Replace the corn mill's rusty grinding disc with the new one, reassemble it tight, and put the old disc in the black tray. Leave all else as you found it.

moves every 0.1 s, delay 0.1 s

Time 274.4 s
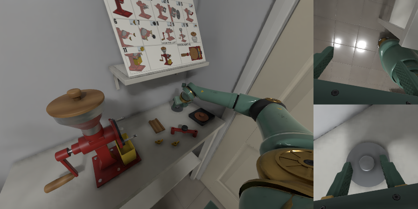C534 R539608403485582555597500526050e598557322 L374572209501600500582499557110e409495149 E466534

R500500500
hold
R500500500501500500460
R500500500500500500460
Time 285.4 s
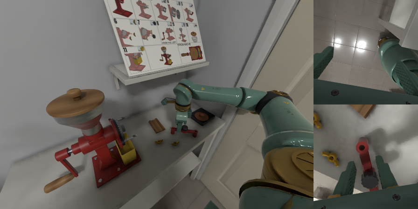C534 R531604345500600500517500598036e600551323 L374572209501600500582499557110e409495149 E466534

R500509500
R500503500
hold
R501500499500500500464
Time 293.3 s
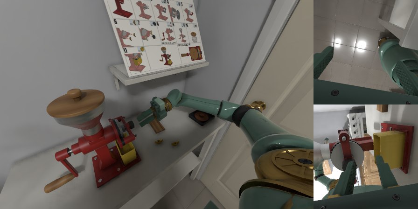C534 R483582333421527445513595528037e589566326 L374572209501600500582499557110e409495149 E466534

R505515495516496491500
R505515496516496491500
R506514497516495491500
R507513498516494491500
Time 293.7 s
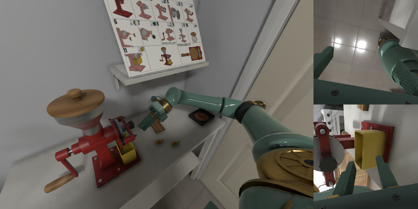C534 R485589331430552451523581553037e589561327 L374572209501600500582499557110e409495149 E466534

R508513498515494490500
R509512498515494490500
R509511498515494490500
R510510499514494490500
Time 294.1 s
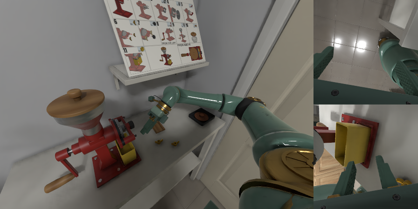C534 R488594330441569458528566570037e589559328 L374572209501600500582499557110e409495149 E466534

R511509499514493490500
R511509500514492489500
R511508500513492489500
R512507500512492489500
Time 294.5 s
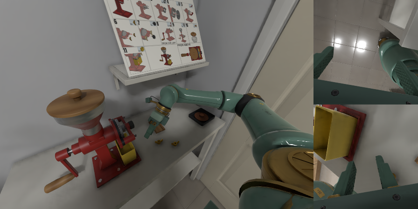C534 R493599330458586471528542586037e586555330 L374572209501600500582499557110e409495149 E466534

R512506500512492489500
R512505500512492488500
R513503501512491487500
R513502501512491487500
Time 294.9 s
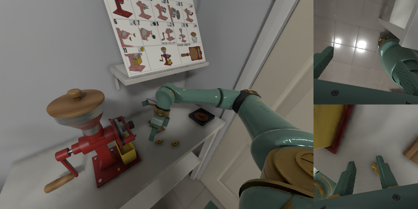C534 R499602330476596483522522595037e583552332 L374572209501600500582499557110e409495149 E466534

R513501501511491488500
R513500501509492488500
R511502501507493490500
R507506500505495493500
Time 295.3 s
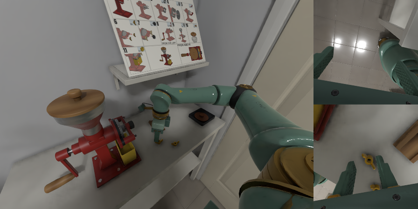C534 R504603331495600496512504599037e579548334 L374572209501600500582499557110e409495149 E466534

R504507499503498496500
R502504499501499498500
hold
R500499500
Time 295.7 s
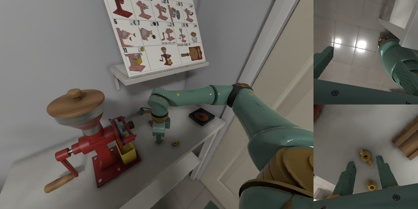C534 R506605331500600500509500600037e577548334 L374572209501600500582499557110e409495149 E466534

hold
R500504500
R500511500500498500500
R500516500500497500500
R500517499
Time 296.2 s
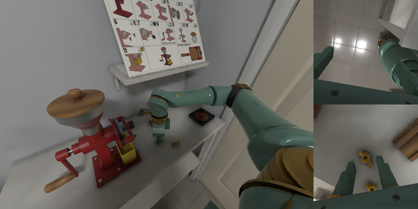C534 R505607331501600500508500600037e577549334 L374572209501600500582499557110e409495149 E466534

R501513499
R501507500
hold
hold
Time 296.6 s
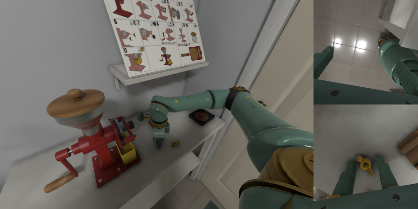C534 R505613331500600500506500600037e577551334 L374572209501600500582499557110e409495149 E466534

R500500500500500500463
hold
hold
hold
